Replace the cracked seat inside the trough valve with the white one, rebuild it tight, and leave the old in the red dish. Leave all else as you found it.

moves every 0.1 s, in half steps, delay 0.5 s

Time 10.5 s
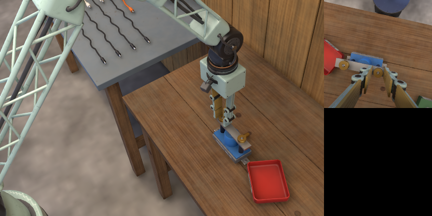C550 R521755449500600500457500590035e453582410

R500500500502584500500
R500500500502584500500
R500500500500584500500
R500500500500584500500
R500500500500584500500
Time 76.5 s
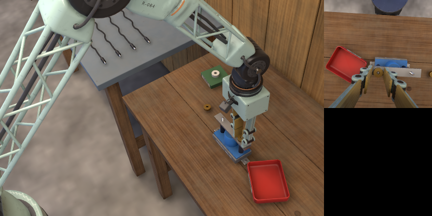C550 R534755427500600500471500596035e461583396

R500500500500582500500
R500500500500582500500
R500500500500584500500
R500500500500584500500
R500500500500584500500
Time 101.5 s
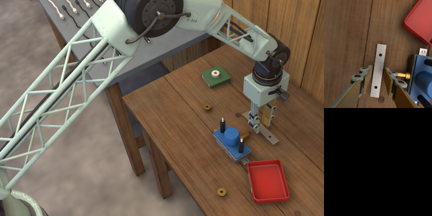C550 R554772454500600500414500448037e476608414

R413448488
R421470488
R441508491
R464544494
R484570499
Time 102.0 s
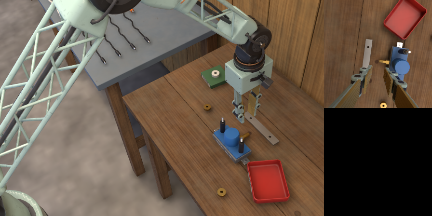C550 R536753451502600501414502448037e458586409

R494576500
R498560500
R500540500
R500518498
hold
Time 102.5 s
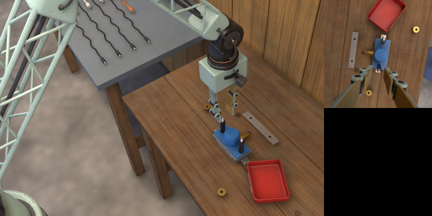C550 R521754449501600500414501448037e453582410

hold
hold
R500500502500500500474
hold
hold
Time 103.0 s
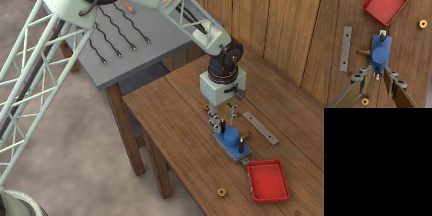C550 R521765449500600500414499448037e458588412

hold
hold
hold
hold
hold
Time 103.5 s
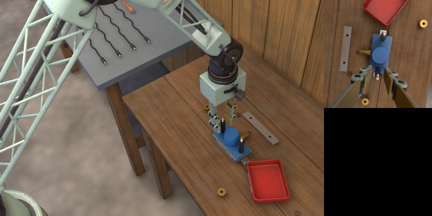C550 R521765449500600500414500448037e458588412

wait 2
R500498498500500500492
R500484500
R500466500
R500438500
R500416500
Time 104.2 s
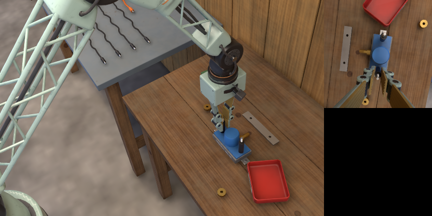C550 R521765449500600500414500448017e458588412

R498402500
R498404500
R492428500
R482458505
R466500510
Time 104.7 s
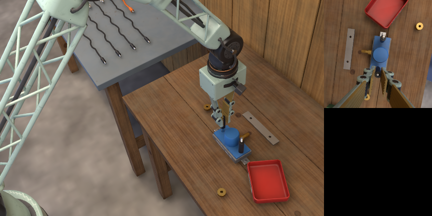C550 R521754449500600500414500448016e452581409

R455536512
R445566515
R441582515
R443592513
R452596510
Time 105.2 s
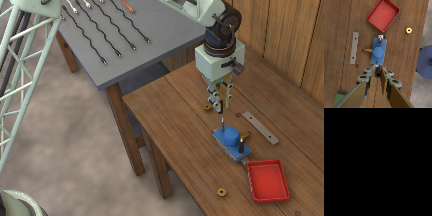C550 R516740450500600500414500448016e443573405

R468588508
R482576505
R492554500
R498536500
R500518500
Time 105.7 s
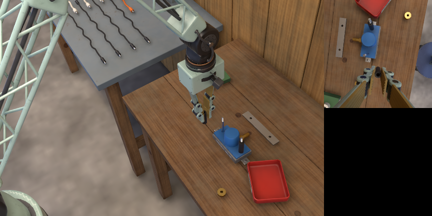C550 R502762453500600499414500448016e446579415

hold
R500502500
hold
R500500500
hold
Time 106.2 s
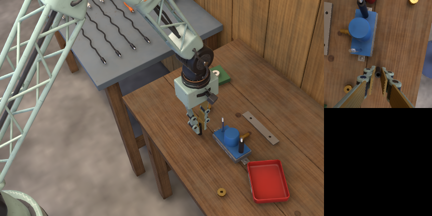C550 R500773454500600500414500448017e452586420

hold
hold
R500500500500500500515
hold
hold
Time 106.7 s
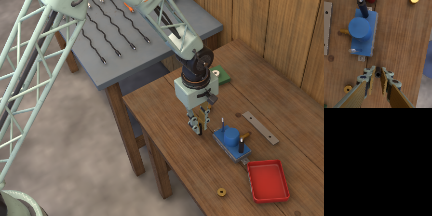C550 R500773454500600500414500448016e452586420

hold
hold
hold
hold
R500486500
R500468500
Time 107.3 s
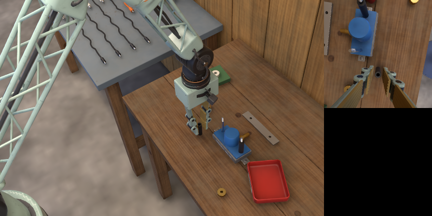C550 R500773454500600500414500448032e452586420

R500442498
R502422498
R515416487
R535426472
R558448455
R571466443
R581478434
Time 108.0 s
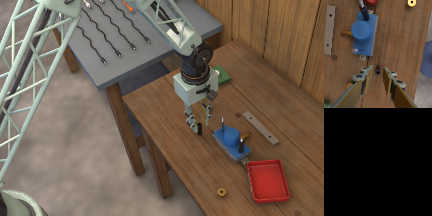C550 R500764454500600500414500448032e446580415

R583484432
R581490432
R579502436
R566526447
R546552464
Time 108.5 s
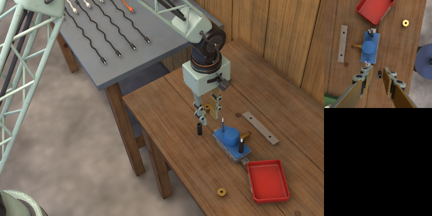C550 R513749444499600500414500448032e448575404

R525568481
R508572494
R500558498
R498540500
R498520500
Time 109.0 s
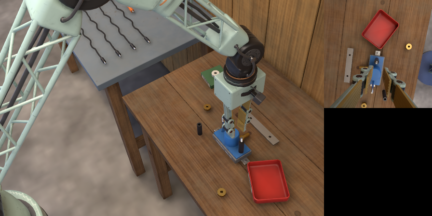C550 R533752427498600501414499448032e459582396

hold
hold
hold
R500500500500500500479
hold
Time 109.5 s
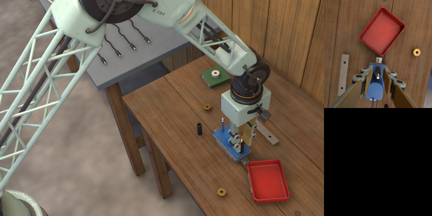C550 R534764426499600500414499448032e466588398

hold
hold
hold
hold
R500500500500500500492
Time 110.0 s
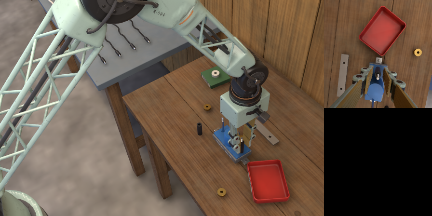C550 R534765426500600500414500448023e466588398

R500488500
R500470500
R500442500
R500418502
R500402500
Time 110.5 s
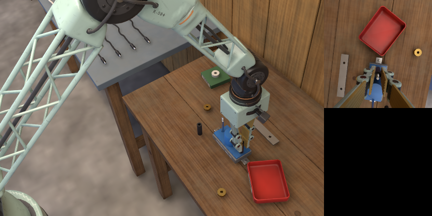C550 R534765426500600500414500448017e466588398

R500402500
R498424492
R493452482
R486494465
R478532449
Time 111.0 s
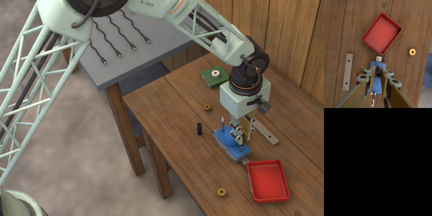C550 R534746427501600500414501448016e457580395

R473564437
R471578433
R473586437
R477592445
R484590461
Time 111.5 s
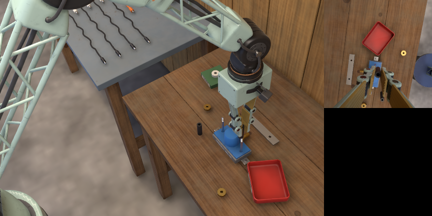C550 R531740420500600500414500448016e452574389

R491582478
R496560492
R498540496
R498520498500500498500
hold
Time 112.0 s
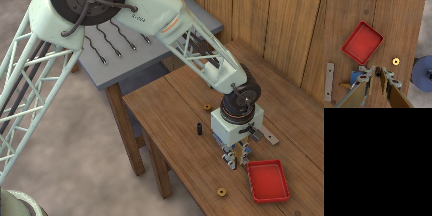C550 R525765405499600501414500448016e462581385

hold
R500502500500500500540
R500502500500500500540
R500502500500500500540
R500500500500500500540
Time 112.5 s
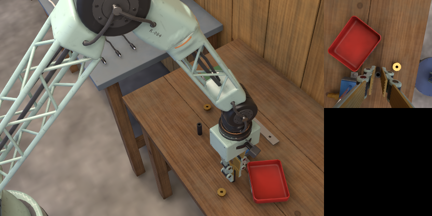C550 R524772404500600500414500448017e467586387

hold
hold
hold
hold
R500494502
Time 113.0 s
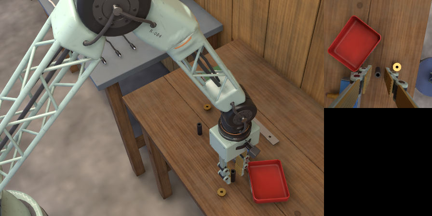C550 R524773404500600500414500448054e467586387

R500476502
R500452500
R500426500
R500412508
R501418530
R505436556
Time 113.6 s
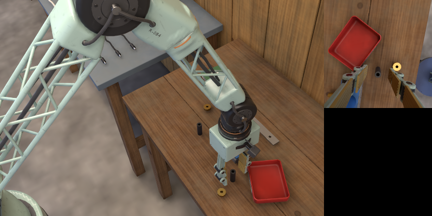C550 R524769404501600500414500448066e466585386

R510460584
R509480602
R511500610500500502500
R509516604
R508540580
